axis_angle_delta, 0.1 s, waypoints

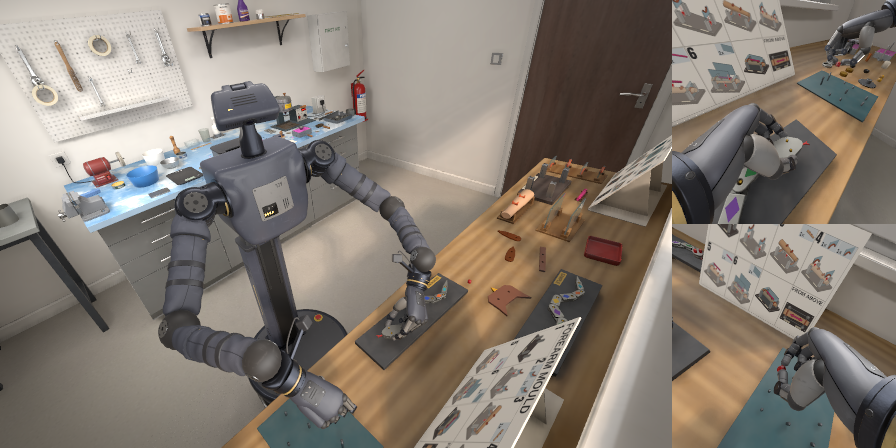R 648 -208 103, -9 35 -93, 97 23 -1, 1, tips 17 34 107, 19 56 109, 6 45 65, -10 42 58, -22 41 53. L 579 44 50, -28 -61 -74, -91 42 -1, 18, tips 16 -23 124, 15 -68 125, 7 -44 63, -10 -43 56, -22 -41 51. Base. Camera 963 -403 824, -66 50 -56, 65 75 -9

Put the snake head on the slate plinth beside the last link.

right position: -0.1 0.0 0.0; gripper: 0.0; thumb: 0.1 0.4 -0.2; index: 0.0 -0.5 -0.3; middle: 0.0 0.0 0.0; little: 0.0 0.0 0.0
left position: 0.0 0.0 -0.7; rotation: 0.73 -0.69 0.00 3.7; gripper: 0.5; thumb: 0.0 -1.5 -0.3; index: 0.2 1.4 -0.3; middle: 0.0 0.0 0.0; ring: 0.0 0.0 0.0; little: 0.1 0.1 0.1
base: 0.0 0.0 0.0
